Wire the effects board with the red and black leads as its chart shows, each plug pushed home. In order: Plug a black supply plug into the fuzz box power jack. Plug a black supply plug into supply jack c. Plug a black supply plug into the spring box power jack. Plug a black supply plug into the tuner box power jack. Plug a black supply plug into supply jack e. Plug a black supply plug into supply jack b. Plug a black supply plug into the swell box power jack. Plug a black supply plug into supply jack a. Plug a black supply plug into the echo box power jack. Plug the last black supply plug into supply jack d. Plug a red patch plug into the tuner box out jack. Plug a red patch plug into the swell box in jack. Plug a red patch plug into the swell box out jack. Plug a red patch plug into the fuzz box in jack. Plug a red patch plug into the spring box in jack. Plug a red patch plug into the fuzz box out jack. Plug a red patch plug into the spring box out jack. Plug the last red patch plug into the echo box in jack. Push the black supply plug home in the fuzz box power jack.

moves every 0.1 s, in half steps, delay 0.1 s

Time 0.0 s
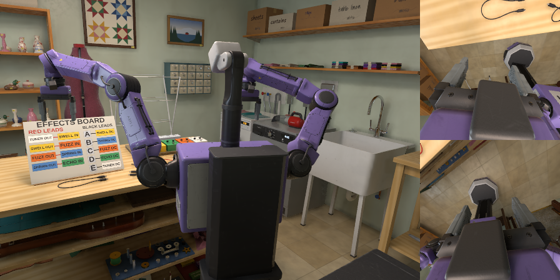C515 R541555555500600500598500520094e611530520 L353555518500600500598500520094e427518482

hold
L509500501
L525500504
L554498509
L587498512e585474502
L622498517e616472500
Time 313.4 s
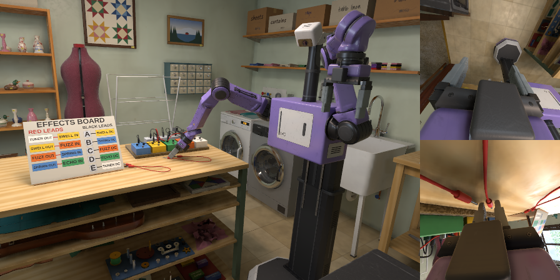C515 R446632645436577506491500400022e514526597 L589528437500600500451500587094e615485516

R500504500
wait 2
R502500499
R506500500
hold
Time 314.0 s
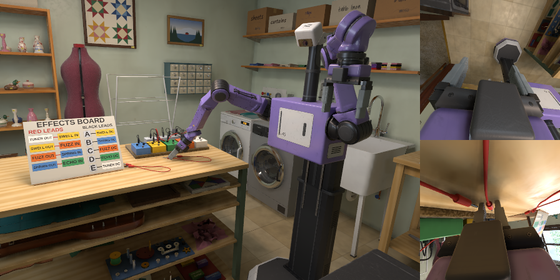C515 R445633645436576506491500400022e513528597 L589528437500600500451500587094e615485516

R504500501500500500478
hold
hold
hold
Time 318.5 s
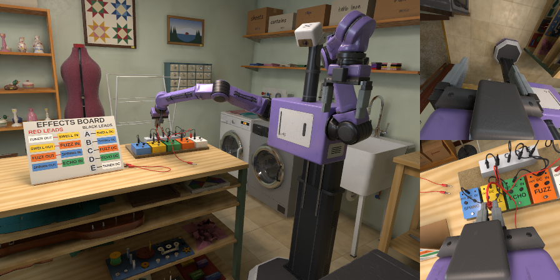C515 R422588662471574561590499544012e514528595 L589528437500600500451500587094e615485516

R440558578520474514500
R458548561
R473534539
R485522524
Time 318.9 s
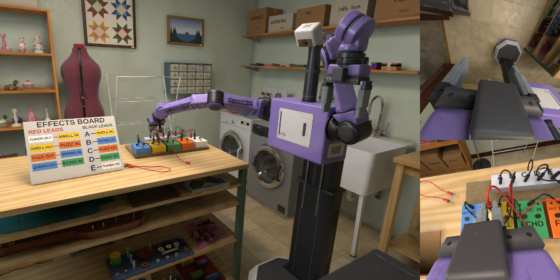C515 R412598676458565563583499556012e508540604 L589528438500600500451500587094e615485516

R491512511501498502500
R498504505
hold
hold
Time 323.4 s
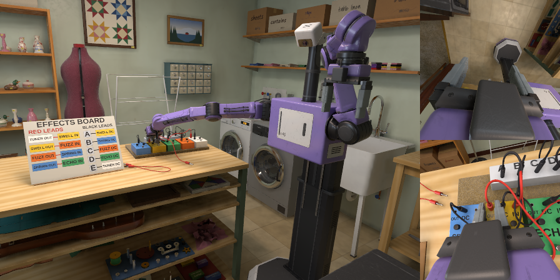C515 R408614679460565565585500553022e507557615 L589528437500600500451500587094e615485516

R501500497
R506494492
R514478478498500501500
R521460463497500499500
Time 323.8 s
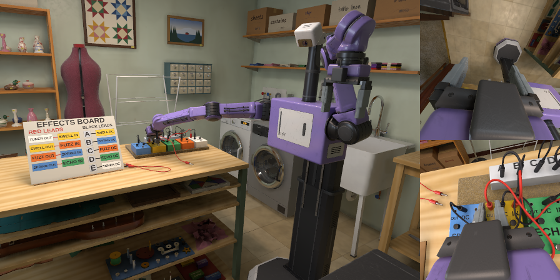C515 R409614679459564565585500553022e507557614 L589528438500600500451500587094e615485516

R531438449490500495500
R538422440482498489500
R547410435470496481500e524376471
R557408434459492472500
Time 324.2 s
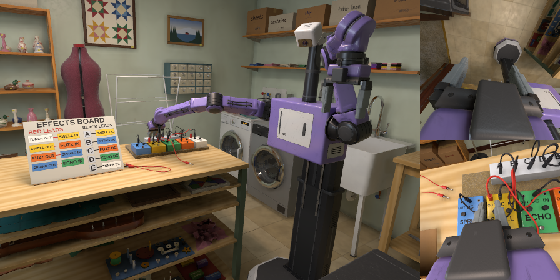C515 R414604670461570560584501554022e508544604 L589528437500600500451500587094e615485516

R567412432450486465503
R576420433444480460500
R583426433443478456505
R586428432442476455500
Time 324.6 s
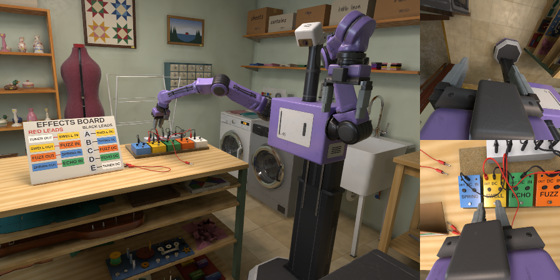C515 R426589659473590535579500561027e514522606 L589528437500600500451500587094e615485516

R587434434443476452500
R588444436444476449500
R585472441448476448503
R583510446450476447500
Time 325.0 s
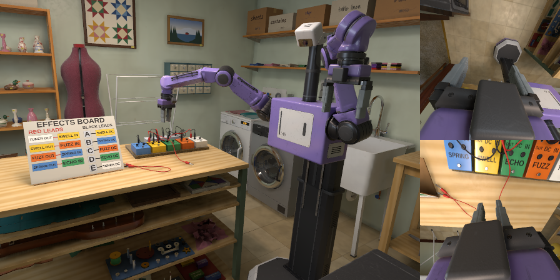C515 R441579648497600503570500571030e520511618 L589528437500600500451500587094e615485516

R578556450454478446500
R575598453456478447500
R572626456459478449500
R570640459461480448500
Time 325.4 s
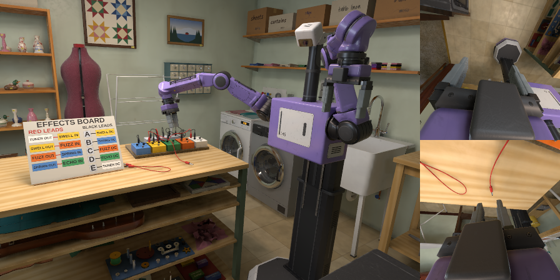C515 R454589639529593479560499580030e517517628 L589528437500600500451500587094e615485516

R565636463463480449500
R560624466469482454500
R548600475476486462500
R536572483482490472500
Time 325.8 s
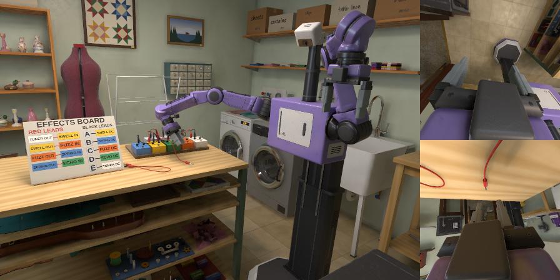C515 R465611633557575468550500587030e510537632 L589528437500600500451500587094e615485516

R523544492490494484500
R511520496495498493500
hold
hold
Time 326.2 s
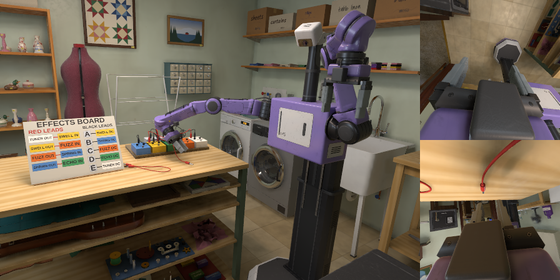C515 R468619632566567466547500589030e508551632 L589528437500600500451500587094e615485516

hold
R500500500
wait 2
R504506494500506500500
R509516489500512500500
R514532480500522500500
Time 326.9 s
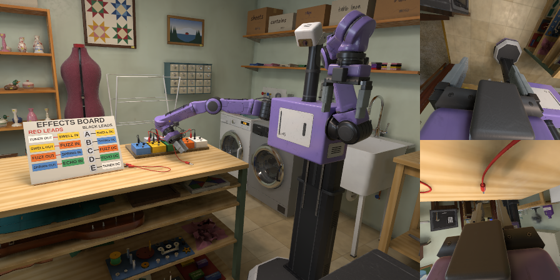C515 R469619631565567465547500588030e509551632 L589528437500600500451500587094e615485516

R517546475500528500500e501478496
R519550474500530500500
R517550477500526500500
R513538483500518500500
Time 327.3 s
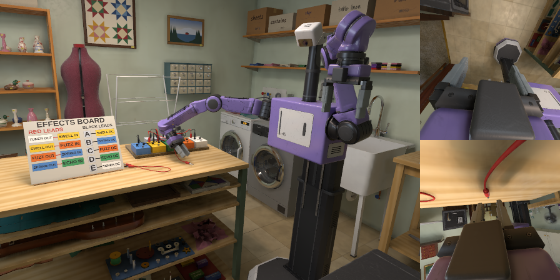C515 R471626627560567456560500580030e509547632 L589528437500600500451500587094e615485516

R509524489
R505512496
hold
hold
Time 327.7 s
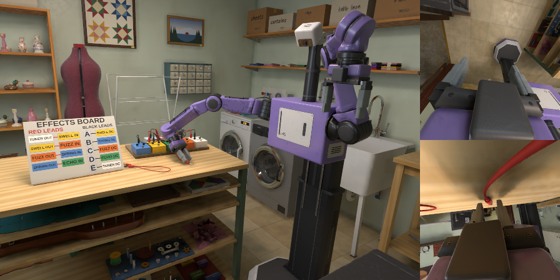C515 R473631625556567451566500575030e509547632 L589528437500600500451500587094e615485516

R500500500
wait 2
R500500500500500500483
R500502500
R500510500
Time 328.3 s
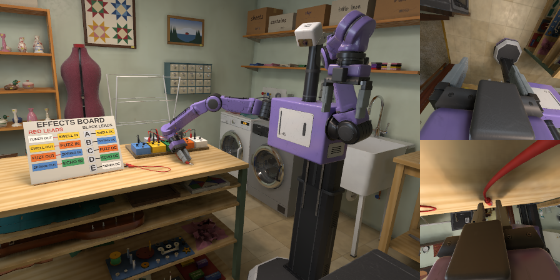C515 R473631625556567451566500575014e509547632 L589528437500600500451500587094e615485516

R500518500
R500518500
R500512500
hold
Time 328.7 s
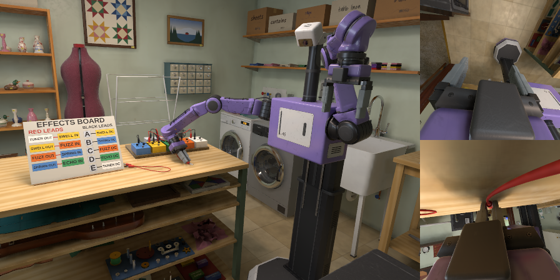C515 R473633625557567451566500575014e508549632 L589528437500600500451500587094e615485516

R500504500500500500493
R500504500500500500493
R500502500500500500493
R500492500
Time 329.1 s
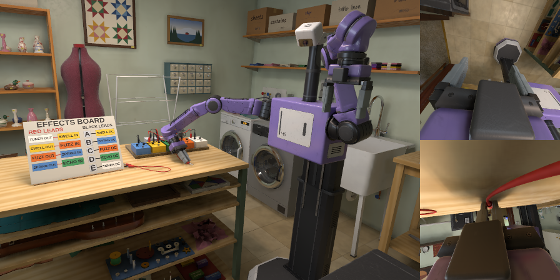C515 R473633625556566451566500576013e508549632 L589528437500600500451500587094e615485516

R500480500
R501456502501500502500
R502434506504498505500
R504418518511498513500
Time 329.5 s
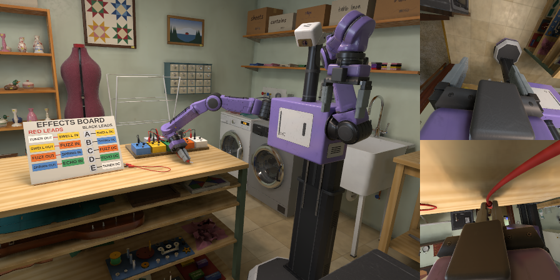C515 R473629626556567451566500575013e509546632 L589528438500600500451500587094e615485516

R505410534520496521500e526382483
R507412557531494534500e538364463
R505414576539490546500
R506416591546490554500
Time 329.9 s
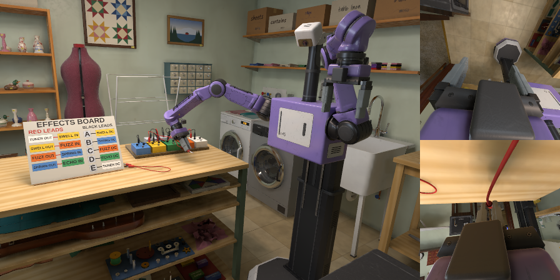C515 R474615632546580461564501577013e513527630 L589528437500600500451500587094e615485516

R507416599550488559500
R506416602551490561500
R504416604551490561500
R501426608548498560500
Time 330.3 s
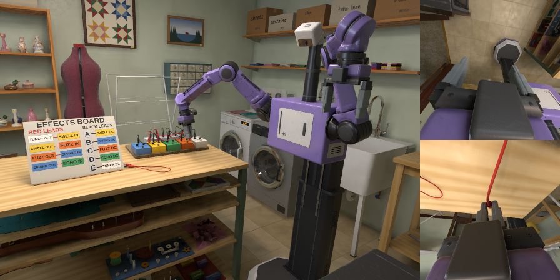C515 R474601648516598487559501581013e525504620 L589528437500600500451500587094e615485516

R496438611547508558500
R493458619546520554500e541470465
R490476624547532549500e515492469
R488490629547542545500
